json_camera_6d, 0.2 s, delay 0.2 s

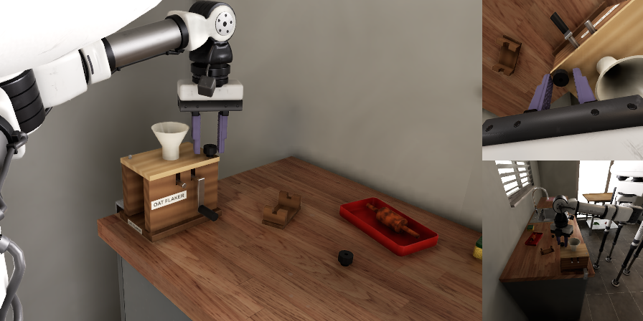R -60 -27 859, -5 93 37, -97 4 -22, 34. Base. Camera 1261, 5 -92 -38
{"arm": {"position": [-0.060, -0.027, 0.859], "rotation": [0.220, 0.374, -0.901, -0.974, 0.040, -0.221], "gripper": 0.034}, "base": [0.000, 0.000, 0.000]}

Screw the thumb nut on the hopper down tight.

{"arm": {"position": [-0.060, -0.028, 0.859], "rotation": [0.911, 0.187, -0.367, -0.410, 0.325, -0.852], "gripper": 0.034}, "base": [0.000, 0.000, 0.000]}
